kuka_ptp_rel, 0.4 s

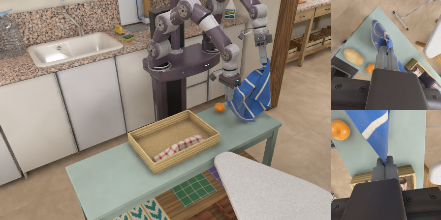R joints -15 26 22 85 4 46 -77, 486 -66 172, 2 6 -100, 100 -3 2, 6. L joints -8 4 19 97 1 39 42, 497 130 308, 36 -5 -93, 52 -81 25, 2. Torso joints 752. Base. Camera 1290 -893 844, -72 43 -55, 53 84 -5

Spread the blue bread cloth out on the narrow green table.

R: PTP_REL {A1 -2.47, A2 -11.51, A3 0.23, A4 5.39, A5 -26.44, A6 -2.57, A7 22.11}
R: GRIP(0.1)
L: PTP_REL {A1 2.10, A2 4.36, A3 0.23, A4 -3.36, A5 0.16, A6 -0.21, A7 -24.04}
L: GRIP(0.0)
